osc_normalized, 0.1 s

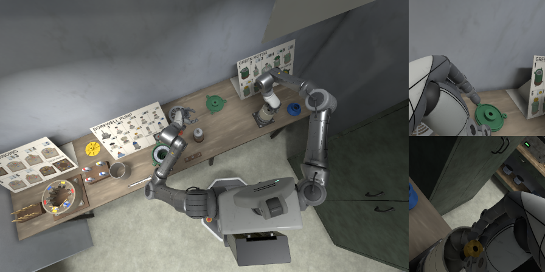R 616 -236 183, 1 0 -100, -76 -65 0, 20, tips 15 30 134, 26 67 135, 7 67 135, -11 44 70. L 554 239 289, 19 -74 -64, -97 -25 0, 21, tips 14 -25 134, 17 -77 135, 7 -47 80, -11 -44 71. Base. Camera 97 202 1436, 28 -1 -96, -7 -100 -1

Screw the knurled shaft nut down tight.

[-0.006, -0.003, 0.004, 0.004, 0.000, -0.325, 0.91, 0.000, 0.000, 0.000, 0.000, 0.000, 0.000, 0.000, 0.000, 0.000, 0.000, 0.000, -0.007, 0.000, 0.000, 0.000, 0.000, 0.000, 0.000, 0.60, 0.000, 0.000, 0.000, 0.000, 0.000, 0.000, 0.000, 0.000, 0.000, 0.000, 0.000, 0.000, 0.000, 0.000, 0.000]
